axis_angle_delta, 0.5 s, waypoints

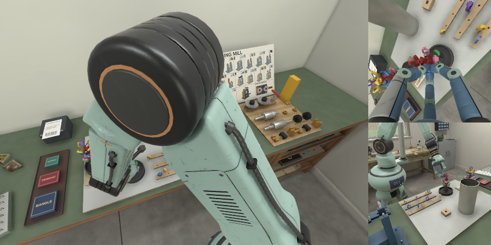R 443 146 133, 57 -20 -80, -77 21 -60, 0, tips 0 -8 146, 7 5 146, -5 3 147. Base. Camera 37 164 736, 56 -40 -73, -58 -82 0

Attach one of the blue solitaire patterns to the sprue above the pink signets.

position: 0.3 -0.2 -1.3; rotation: 0.93 -0.31 -0.20 0.9; thumb: 0.0 0.8 -0.4; index: -1.1 -0.7 -0.7; middle: 1.1 -0.7 -0.7
base: 0.0 0.0 0.0
